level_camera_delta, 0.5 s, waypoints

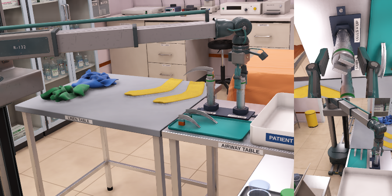R 344 473 1516, 0 100 0, -56 0 -83, 54. Base. Camera 608, -2 32 95, 100 7 0

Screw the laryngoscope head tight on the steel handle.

R500500500500491500472 B500500500
